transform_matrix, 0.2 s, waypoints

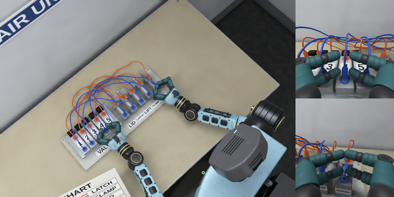R 550 -198 91, 99 0 10, -1 -100 3, 0, tips 19 -6 108, 19 7 109, -19 9 108, -19 -10 108. L 609 109 88, 99 -14 -6, -14 -99 -2, 14, tips 19 15 109, 19 -15 109, -19 -15 109, -19 15 109. Base. Camera 124 274 1703, 24 -23 -94, -78 -62 -4
right matrix: -0.102 -0.006 0.995 0.550 0.027 -1.000 -0.003 -0.198 0.994 0.026 0.102 0.091; gripper: 0.000; thumb: 0.019 -0.006 0.108; index: 0.019 0.007 0.109; middle: -0.019 0.009 0.108; ring: -0.019 -0.010 0.108
left matrix: 0.055 -0.139 0.989 0.609 -0.029 -0.990 -0.137 0.109 0.998 -0.021 -0.058 0.088; gripper: 0.014; thumb: 0.019 0.015 0.109; index: 0.019 -0.015 0.109; middle: -0.019 -0.015 0.109; ring: -0.019 0.015 0.109
base: 0.000 0.000 0.000

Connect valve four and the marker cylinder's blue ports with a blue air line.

right matrix: -0.102 -0.006 0.995 0.550 0.026 -1.000 -0.003 -0.198 0.994 0.025 0.102 0.091; index: 0.019 0.005 0.108; middle: -0.019 0.009 0.107; ring: -0.019 -0.010 0.107
left matrix: 0.133 -0.139 0.981 0.613 -0.017 -0.990 -0.138 0.109 0.991 0.001 -0.134 0.091; ring: -0.019 0.016 0.109
